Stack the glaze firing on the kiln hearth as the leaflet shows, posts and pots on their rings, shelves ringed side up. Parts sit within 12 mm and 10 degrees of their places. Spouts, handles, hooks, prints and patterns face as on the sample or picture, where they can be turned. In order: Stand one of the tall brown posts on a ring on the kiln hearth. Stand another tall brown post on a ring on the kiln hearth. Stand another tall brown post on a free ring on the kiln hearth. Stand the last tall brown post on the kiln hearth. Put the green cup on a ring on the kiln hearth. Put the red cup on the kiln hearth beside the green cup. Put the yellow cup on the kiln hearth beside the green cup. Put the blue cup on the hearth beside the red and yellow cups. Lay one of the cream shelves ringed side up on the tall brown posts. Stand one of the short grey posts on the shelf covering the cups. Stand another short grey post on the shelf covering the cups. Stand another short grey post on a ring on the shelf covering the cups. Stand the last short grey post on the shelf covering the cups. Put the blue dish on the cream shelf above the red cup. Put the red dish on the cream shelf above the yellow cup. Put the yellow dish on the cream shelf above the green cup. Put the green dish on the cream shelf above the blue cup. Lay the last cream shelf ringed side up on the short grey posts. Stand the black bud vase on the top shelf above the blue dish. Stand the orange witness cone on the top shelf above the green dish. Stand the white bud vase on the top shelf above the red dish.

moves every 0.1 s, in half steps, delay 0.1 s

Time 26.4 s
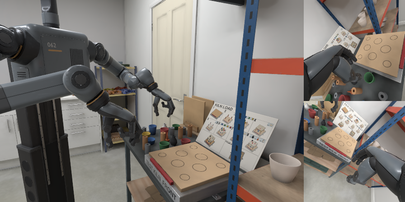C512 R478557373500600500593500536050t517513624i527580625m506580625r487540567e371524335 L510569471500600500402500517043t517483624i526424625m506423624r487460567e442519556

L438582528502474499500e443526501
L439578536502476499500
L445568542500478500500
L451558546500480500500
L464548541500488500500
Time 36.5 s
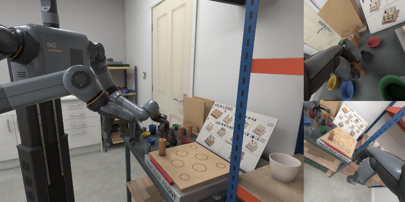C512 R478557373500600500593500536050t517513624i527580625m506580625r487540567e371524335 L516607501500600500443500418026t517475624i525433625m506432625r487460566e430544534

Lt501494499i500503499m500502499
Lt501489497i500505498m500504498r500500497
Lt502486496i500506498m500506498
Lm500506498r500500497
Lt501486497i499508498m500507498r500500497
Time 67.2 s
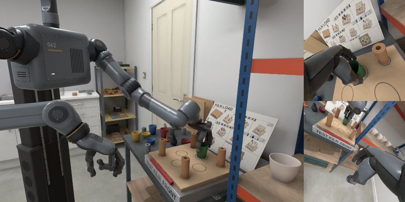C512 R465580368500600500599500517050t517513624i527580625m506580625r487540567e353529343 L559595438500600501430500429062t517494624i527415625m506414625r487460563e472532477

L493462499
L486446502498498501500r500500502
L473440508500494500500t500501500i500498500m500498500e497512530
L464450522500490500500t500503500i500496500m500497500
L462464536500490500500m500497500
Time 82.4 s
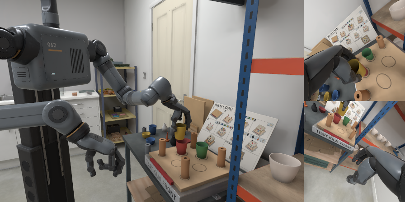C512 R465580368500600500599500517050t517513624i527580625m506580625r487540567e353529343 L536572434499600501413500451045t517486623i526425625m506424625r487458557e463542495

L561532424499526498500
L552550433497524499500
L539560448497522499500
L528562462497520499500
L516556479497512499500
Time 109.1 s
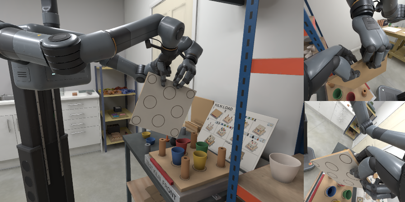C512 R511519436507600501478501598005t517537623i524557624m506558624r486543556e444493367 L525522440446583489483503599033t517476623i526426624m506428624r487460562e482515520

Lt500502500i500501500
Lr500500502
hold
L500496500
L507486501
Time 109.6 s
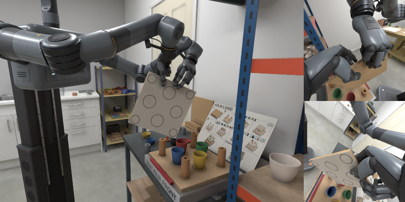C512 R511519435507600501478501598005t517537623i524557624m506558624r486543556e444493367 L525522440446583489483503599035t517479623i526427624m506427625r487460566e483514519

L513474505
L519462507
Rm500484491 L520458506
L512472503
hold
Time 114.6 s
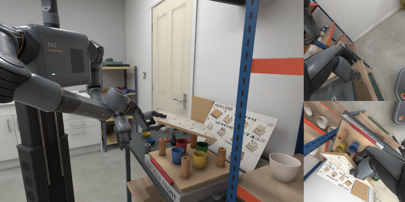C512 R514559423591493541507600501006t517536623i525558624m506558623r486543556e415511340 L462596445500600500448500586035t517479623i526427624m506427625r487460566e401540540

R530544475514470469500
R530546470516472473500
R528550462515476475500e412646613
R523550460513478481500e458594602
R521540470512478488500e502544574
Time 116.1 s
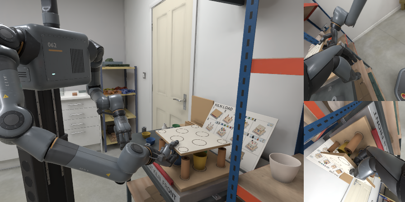C512 R525580411563466570525594523006t517536623i525558624m506559623r486543556e404541364 L462596445500600500448500586035t517479623i526427624m506427625r487460566e401540540

hold
R497492504506500495500
hold
R498492501506500495500
R501498502506498495500
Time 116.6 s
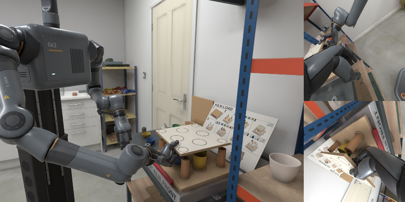C512 R525579411563465569526594524006t517536623i525558624m506559623r486543556e404542365 L462596445500600500448500586035t517479623i526427624m506427625r487460566e401540540

R505508502505496496500 L497498499
R506512499503494496500
R505512497503494496500
R502510499
R497510499
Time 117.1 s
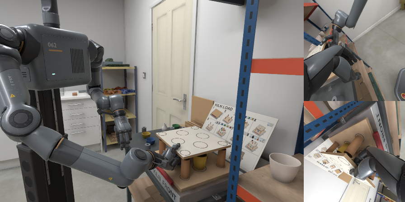C512 R527584411560466572525594524006t517536623i525558624m506559623r486543556e409541368 L462596445500600500448500586035t517479623i526427624m506427625r487460566e401540540

R496508500500500500500t501517494i499491497m500491497
R496504502t499500500i500499500m500499500
R498500501498500501500t500499500i500501500m500501500
R498498501491500509500t500499500i500501500m500502500
R496498500483500515500t500498500i500501500m500502500
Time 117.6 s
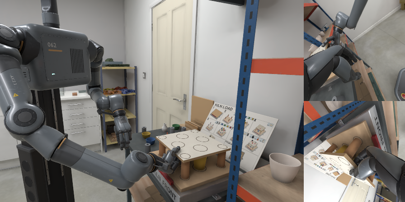C512 R527586411561471574522595520010t517534623i525561625m506561624r486543556e410540366 L462596445500600500448500586035t517479623i526427624m506427625r487460566e401540540

R496498500479500517500
R496500497484502512500
R498502496492502506500i500500499m500499499
Rt500499500m500499500r500499501
Rr500499502
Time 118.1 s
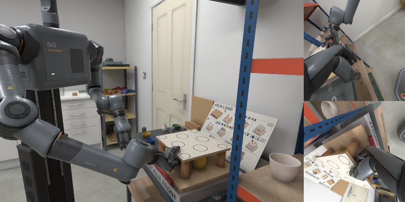C512 R527586411564487576511599508012t517532623i525561624m506561624r486543556e411535359 L462596445500600500448500586035t517479623i526427624m506427625r487460566e401540540

Rt500499500i500501501m500500501r500499505
Rt500499500m500501501r500498506
Rr500498506
Rm500501500r500499505
R501500502r500500504
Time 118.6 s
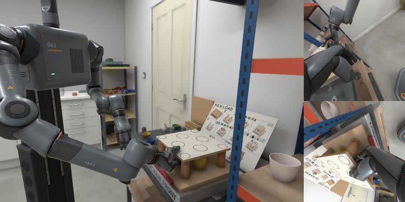C512 R527586411564487576511599508014t517531623i525562625m506562625r487540563e411535359 L462596445500600500448500586035t517479623i526427624m506427625r487460566e401540540

hold
hold
R500500500
R499500498t500497500i500503500m500503500
R491500491
R484500481
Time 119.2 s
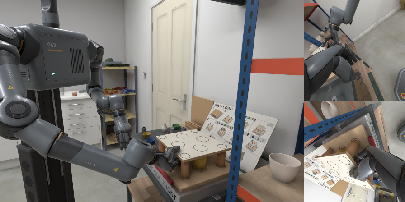C512 R527586410564487576511599508017t517530623i525563625m506564624r487540566e410535358 L462596445500600500448500586035t517479623i526427624m506427625r487460566e401540540

R476498469t500494500i501507500m500506500
R469494464t500491500i501509500m500509500
R469492464
R476490469
R486494485
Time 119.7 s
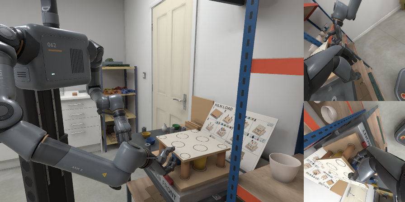C512 R520585402564487576511599507036t517521623i526573625m506573625r487540566e403534351 L462596445500600500448500586035t517479623i526427624m506427625r487460566e401540540

hold
hold
hold
hold
hold
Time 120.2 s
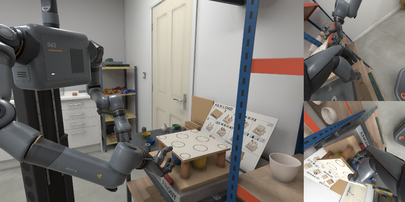C512 R519585401564487576511599508038t517520623i526574625m506574625r487540566e402534351 L462596445500600500448500586035t517479623i526427624m506427625r487460566e401540540

R474500506500504500500 L514502515500496500500t500504500i500497500m500497500
R446502512500510500500 L531504532500492500500
R420506518500518500500 L541508545500486500500m500497500
R405508523498526501500 L550510554500478500500
R395510526495528504500 L558510561500474500500
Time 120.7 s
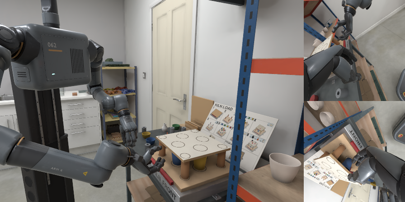C512 R503586404574488566511599505038t517520623i526574625m506574625r487540566e387534345 L471597454500600500439500579042t517483623i526424624m506424625r487460566e401538542

R393508527495528509500 L563512563500474500500
R394508524494530512500e508428443 L565512562502474499500
R395510521493532512500e509448463 L561512557502476499500
R392512521493532514500e489482485 L551512551500480500500
R391510523493530514500e472508502 L540510543499482498500
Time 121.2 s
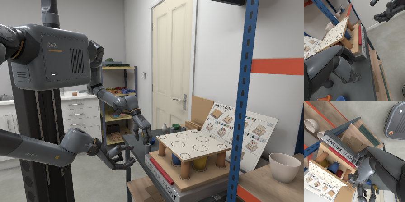C512 R474590410590501543501600497038t517520623i526574625m506574625r487540566e383521334 L488601470499600500423499563042t517483623i526424624m506424625r487460566e402538543

R390510524495530513500e460524513 L528514531501486497500
R392510525494530512500 L516518519502490499500
R397510525495530513500 L508514507
R400510523498530514500
R411510523497524512500
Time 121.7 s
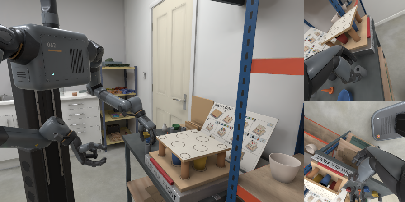C512 R444593416598515515486599495038t517520623i526574625m506574625r487540566e370529339 L492604475500600500418500557042t517483623i526424624m506424625r487460566e402539541

R423510519498518510500
R444512513499510507500
R468512507500504504500
R487508502
hold
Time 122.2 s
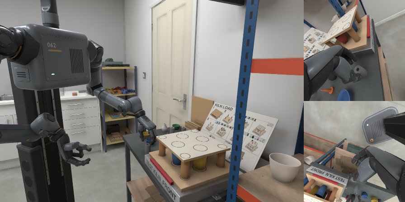C512 R430596419598521507480598495038t517520623i526574625m506574625r487540566e363533344 L492604475500600500418500557042t517483623i526424624m506424625r487460566e402539541

R500500500
hold
L500502500
L501516502
L503530501
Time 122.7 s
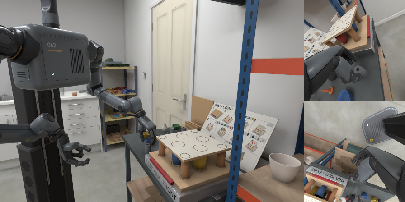C512 R430596419598521507480598495038t517520623i526574625m506574625r487540566e363533344 L492606475500600500418500557042t517483623i526424624m506424625r487460566e402539541

L502536499
L502534499t500497500i500502500m500503500
L500524500t500495500i500504500m500505500
L500514500t500495500m500505500
Lt500496500i500504500m500505500
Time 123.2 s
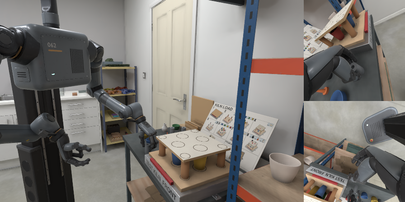C512 R430596419598521507480598495038t517520623i526574625m506574625r487540566e363533344 L492613475500600500418500557035t517479623i526427624m506428625r487460566e403541538

L500502500t500497500i500504500m500505500
Lt500497500i500504500m500505500
Lt500497500i500504500m500505500
Lt500496500i500504500m500506499
Lt500501500i500504500m500500499
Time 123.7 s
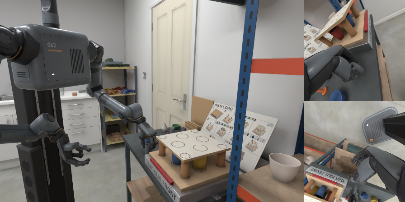C512 R430596419598521507480598495038t517520623i526574625m506574625r487540566e363533344 L492614475500600500418500557026t517476624i525433624m506434625r487460566e403541538

Li500504500
Lt500497499i500499500m500502499
Lt500492499i500500499m500505500r500500499
Lr500500497
Lt500494499m500503499
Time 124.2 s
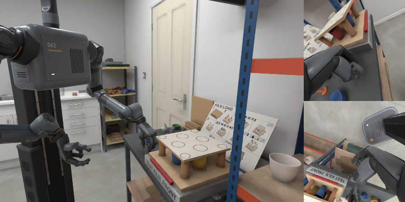C512 R430596419598521507480598495038t517520623i526574625m506574625r487540566e363533344 L492613475500600500418500557025t517475623i525433624m506434625r487460565e403541538

Li500502500r500500497
Lt500494499m500504498r500500497
Lt500493499i500503500
Lm500505499r500500497
Lr500500497
Lt501492498
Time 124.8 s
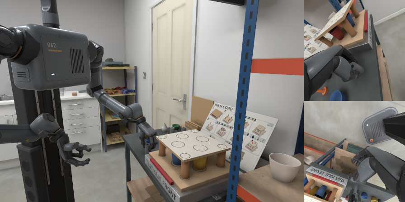C512 R430596419598521507480598495038t517520623i526574625m506574625r487540566e363533344 L492614475500600500418500557024t517475624i525434624m506434625r487460560e403541538

Lm500505498r500499498
hold
hold
L500482500r500499499
L502460499
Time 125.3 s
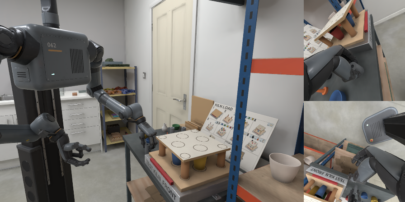C512 R430596419598521507480598495038t517520623i526574625m506574625r487540566e363533344 L492613475500600500418500557024t517475623i525434624m506435625r487459558e403541539

L503436496
L504420494
L508408485
L513404476
L520408464i500503499r500499499
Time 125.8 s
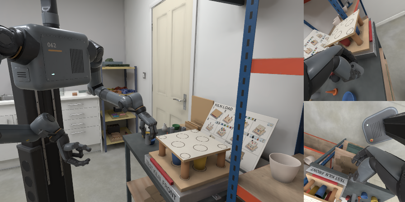C512 R430596419598521507480598495038t517520623i526574625m506574625r487540566e363533344 L494593472500600500418500557024t517475623i525434624m506435625r487458557e406539542

L528418451t500491498i500504499m500506498
L534430437
L541442427i500503499
L543456424
L542468426
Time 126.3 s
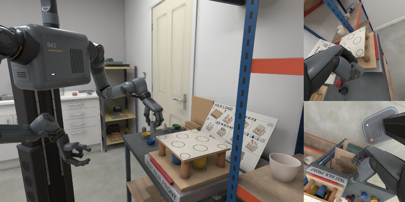C512 R430596419598521507480598495038t517520623i526574625m506574625r487540566e363533344 L503573456500600500418500557024t517475623i525434624m506435625r486457556e426546532

L536478436
R500500500 L529488449
L520506468
L515520484
L506516495
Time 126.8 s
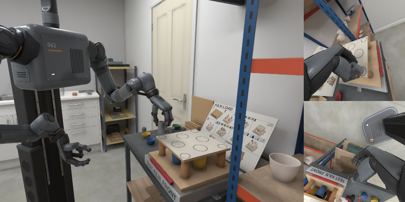C512 R431596419598521507480598495038t517520623i526574625m506574625r487540566e363533344 L511570442500600501418499557024t517475623i525434624m506435625r486457556e437549522

hold
hold
hold
L501508502
L502514504
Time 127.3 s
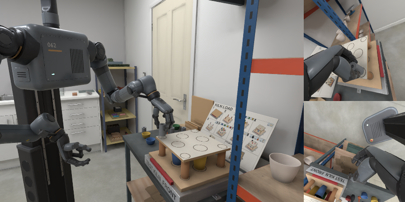C512 R431596419598521507480598495038t517520623i526574625m506574625r487540566e363533344 L511572442500600500418500557024t517475623i525434624m506435625r486457556e437549523

L502516504
L501512502t501493499i500502500m500505498
L500508500t500498500i500501500m500502500
Lt500501500i500499500m500499500
Lt500501500m500498500
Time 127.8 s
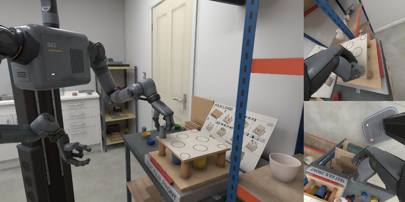C512 R431596419598521507480598495038t517520623i526574625m506574625r487540566e363533343 L512575442500600500418500557025t517476624i525434624m506435625r486457556e436549523

Lt500502500i500498500m500498500
L500502500t500502500i500497500m500497500
Lt500505500i501494500m500493500r500501502
Lm500493500r500501505
Lt500503500i500496500r500501505
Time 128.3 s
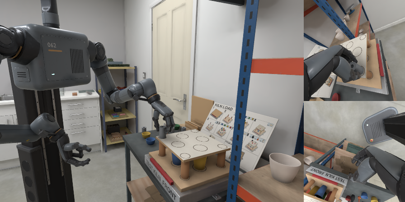C512 R431596419598521507480598495038t517520623i526574625m506574625r487540566e363533344 L512575442500600500418500557034t517480624i526429624m506429625r486458557e436549523

Li500498500r500501505
L500486500i500498500r500501505
L502466504r500501505
L510464515500498500500
L516478530500496500500m500499500
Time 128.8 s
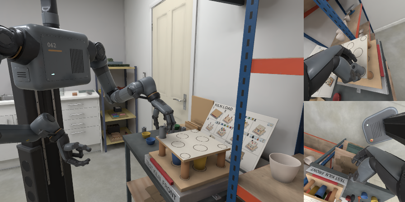C512 R431596419598521507480598495038t517520623i526574625m506574625r487540566e363533343 L512571443500600500418500557040t517482624i526425624m506425625r487459565e437548523

L526496550500494500500t500501500i500499500m500498500
L535514568500494500500
L542524579500492500500
L547530588500490500500
L547532593500490500500
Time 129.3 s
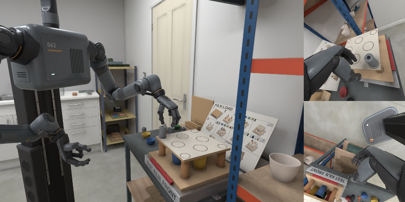C512 R430596419598521507480598495038t517520623i526574625m506574625r487540566e363533343 L521573460500600500414500552042t517482624i526424624m506423625r487459566e435546531

L545534594500490500500
L543534595500490500500
L542534597502490499500
L539534596501490497500
L539534596499490498500
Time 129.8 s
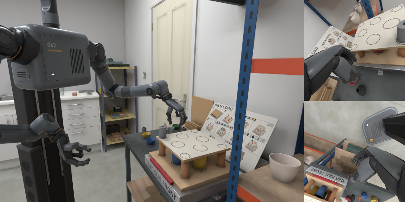C512 R431596419598521507480598495038t517520623i526574625m506574625r487540566e363533343 L534582486500600500410499543042t517482624i526424624m506423625r487459566e433542538

L537532595500490500500
L535532596502490499500
L535534596502490499500
L536534598500490500500
L535532596500490500500
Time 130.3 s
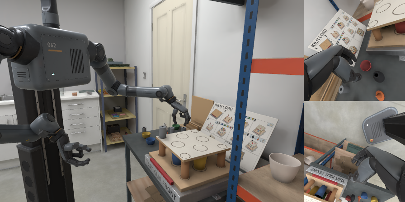C512 R431596419598521507480598495038t517520623i526574625m506574625r487540566e363533343 L544592513499600500406499535042t517482624i526424624m506423625r487459566e436538542

L533532597501490497500
L530532590501492497500
L526528578502492499500
L520528559500494500500
L514528542500496500500
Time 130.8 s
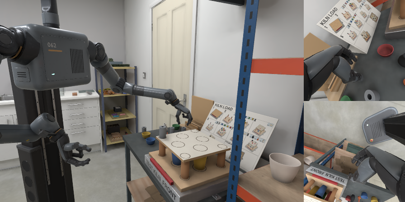C512 R431596419598521507480598495038t517520623i526574625m506574625r487540566e363533343 L553601537500600500404500527042t517482624i526424624m506423625r487459566e444534542

L507520523502496499500
L502510508
hold
hold
hold
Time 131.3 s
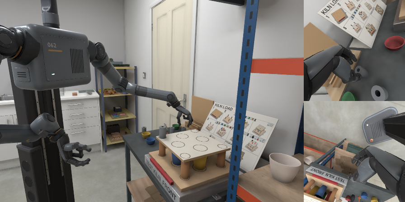C512 R431596419598521507480598495038t517520623i526574625m506574625r487540566e363533343 L554605541500600500403500526042t517482624i526424624m506423625r487459566e446534542

hold
L497516499
L497532499
L497536499
L500534500t500497500i500502500m500503500
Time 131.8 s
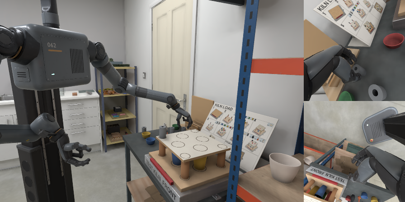C512 R431596419598521507480598495038t517520623i526574625m506574625r487540566e363533344 L554610541500600500403500525042t517482624i526424624m506423625r487459566e447535540

L500526500t500495500i500504500m500505500
L500514500t500495500m500505500
L499506498t500496500i500504500m500506500
Lt500496500i500504500m500506500
Lt500496500i500504500m500506500
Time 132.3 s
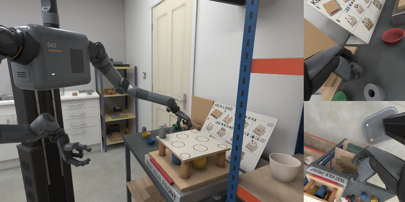C512 R431596419598521507480598495038t517520623i526574625m506574625r487540566e363533344 L554614541500600500403500526030t517477624i526429624m506431625r487459566e448536538

Lt500496500i500504500m500506500
Lt500501500i500504500m500500499
Li500504500
Li500504500
Lt500497499i500499500m500502499
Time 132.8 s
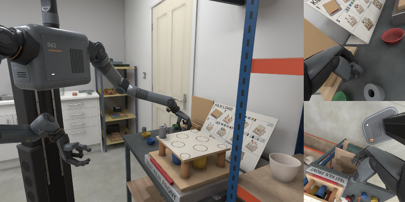C512 R431596419598521507480598495038t517520623i526574625m506574625r487540566e363533344 L554614541500600500403500526027t517478624i525435624m506432624r487459566e448536538

Lt501492499i500500499m500504500r500500499
Lr500500497
Lt500493499i500502500
Lt500493499i500503500m500504499r500500497
L500496500i500504499m500504498r500500497
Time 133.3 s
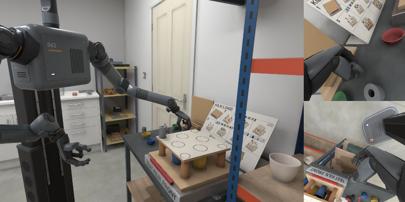C512 R431596419598521507480598495038t517520623i526574625m506574625r487540566e363533344 L554614541500600500403500526025t517475624i525433625m506433625r487459563e448536538

L500482500t500492498i500505499m500505498
L502462499r500500497
L501440493t500491498
L499426483t501491498m500505498r500499497
L496420469
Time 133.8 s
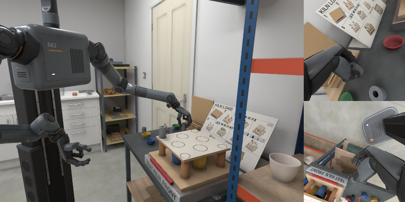C512 R431596419598521507480598495038t517520623i526574625m506574625r487540566e363533344 L554602540500600500403500525024t517475623i525434624m506434624r487459559e444534542

L495422453t501490498m500506498r500499498
L491434435t501489498r500499498
L489446421e489512490
L490456409i500505499r500499499
L493460406
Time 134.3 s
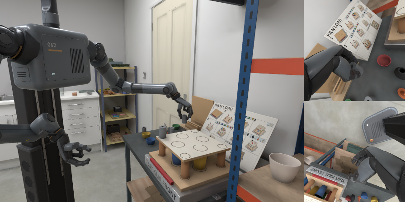C512 R431596419598521507480598495038t517520623i526574625m506574625r487540566e363533344 L551585521500600501403500525024t517475624i525434624m506434624r486457556e440536542

L495466402
L499470401498502501500
L502474402
L504474403
L508474401
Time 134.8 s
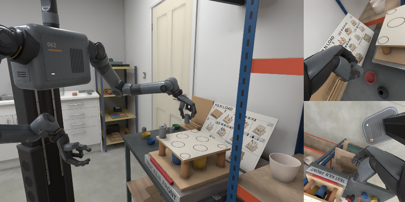C512 R431596419598521507480598495038t517520623i526574625m506574625r487540566e363533344 L551576494500600500403500526024t517475624i525434625m506434624r486457556e445540534

L508476401
L508478405
L509482412
L509486422
L506492435
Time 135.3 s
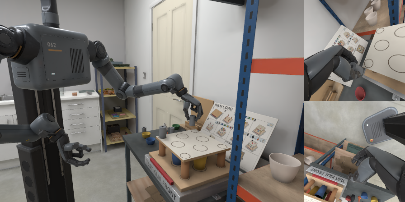C512 R431596419598521507480598495038t517520623i526574625m506574625r487540566e363533344 L553571469500600500403500526024t517475624i525434625m506434624r486457556e455542521

L504502454
L502512472
L500512487
hold
hold
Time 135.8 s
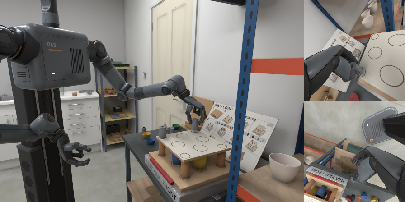C512 R431596419598521507480598495038t517520623i526574625m506574625r487540566e363533344 L554572461500600500403500526024t517475624i525434625m506434624r486457556e457542517

hold
L499506498
L498514496
L498516496
L499512498t501492498i500504499m500505498
L500508500t500497500i500501500m500502500
